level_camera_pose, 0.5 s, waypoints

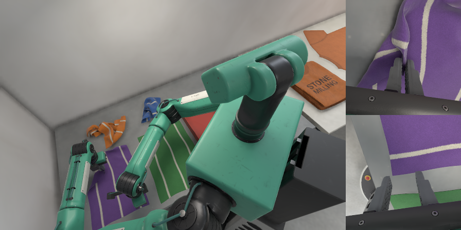R -221 890 200, -1 100 0, -43 -1 90, 38. L -455 923 357, 0 100 0, 95 0 32, 7. Base. Camera 957, -7 80 59, 100 9 0
R445723300499600500457499590038 L386731339500600500595500532007 B500500500

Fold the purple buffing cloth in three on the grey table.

L381725341500600500600500498005
